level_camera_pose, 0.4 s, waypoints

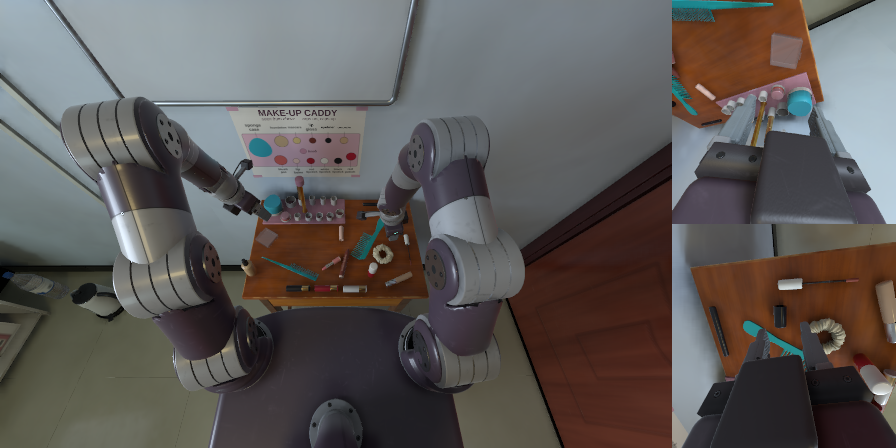R 186 706 428, 20 96 19, 13 17 -98, 45. L -249 622 451, 18 95 26, -83 1 55, 77. Base. Head 0 57. Camera 1547, 0 84 54, 100 0 0
R547676357520596519513517402045 L438656363518595526417501555077 B500500500 E500500

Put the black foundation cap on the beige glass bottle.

R543682361559581496495500400045 L438656363518595525417501555077 E501500
